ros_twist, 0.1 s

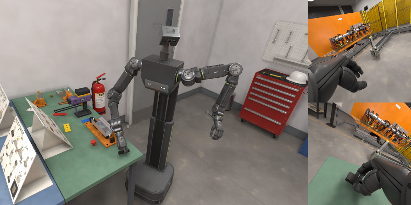R 447 -41 37, -13 12 -98, 67 74 0, 18, tips 12 24 104, 20 54 105, 5 55 105, -8 34 51, -17 33 46. L 189 482 223, 37 -16 -91, -76 -61 -20, 18, tips 12 -24 105, 17 -55 105, 3 -54 105, -10 -55 102, -23 -56 92. Base. Camera 1304 507 1009, -80 -35 -49, -44 89 10

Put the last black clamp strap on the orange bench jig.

right_twist: {linear: {x: 0.002, y: -0.002, z: 0.067}, angular: {x: 0.00, y: 0.00, z: 0.00}}
right_gripper: {position: 0.003}
right_thumb: {thumb_x: 0.000, thumb_y: 0.000, thumb_z: 0.000}
right_index: {index_x: 0.000, index_y: 0.000, index_z: 0.000}
right_middle: {middle_x: 0.000, middle_y: 0.000, middle_z: 0.000}
right_ring: {ring_x: 0.000, ring_y: 0.000, ring_z: 0.000}
right_little: {little_x: 0.000, little_y: 0.000, little_z: 0.000}
left_twist: {linear: {x: 0.000, y: 0.000, z: 0.000}, angular: {x: 0.00, y: 0.00, z: 0.00}}
left_gripper: {position: 0.018}
left_thumb: {thumb_x: 0.000, thumb_y: 0.000, thumb_z: 0.000}
left_index: {index_x: 0.000, index_y: 0.000, index_z: 0.000}
left_middle: {middle_x: 0.000, middle_y: 0.000, middle_z: 0.000}
left_ring: {ring_x: 0.000, ring_y: 0.000, ring_z: 0.000}
left_little: {little_x: 0.000, little_y: 0.000, little_z: 0.000}
cmd_vel: {linear: {x: 0.000, y: 0.000}, angular: {z: 0.00}}
